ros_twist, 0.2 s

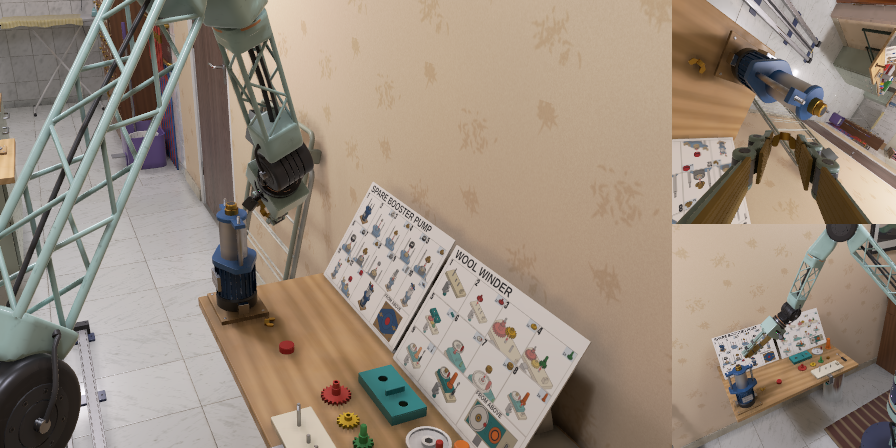R 942 79 299, 68 43 -60, 22 66 72, 38. Base. Camera -425 -557 913, 87 29 -40, 32 -95 0

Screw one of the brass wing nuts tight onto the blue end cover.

twist: {linear: {x: 0.078, y: 0.065, z: 0.089}, angular: {x: -0.55, y: -0.77, z: 0.76}}
gripper: {position: 0.030}
cmd_vel: {linear: {x: 0.000, y: 0.000}, angular: {z: 0.00}}
